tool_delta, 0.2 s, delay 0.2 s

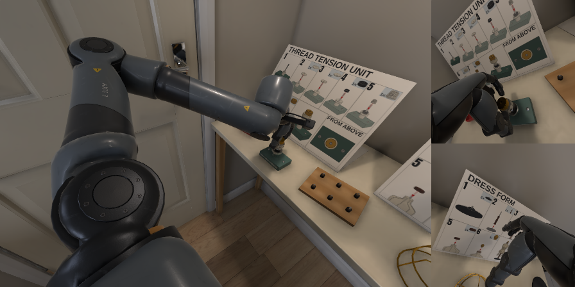R 513 244 155, 0 100 0, 98 0 22, 96, tips 17 -13 122, 29 106 123, 6 107 125, -18 107 121. L 200 392 440, 0 100 -2, -59 -2 -81, 20, tips 17 -21 107, 26 -72 109, 6 -44 74, -13 -40 66. Camera 471, 0 67 74, 100 0 0

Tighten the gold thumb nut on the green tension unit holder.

R500501500 L499502500501500392498t500500501i500502500m500500501r500501500
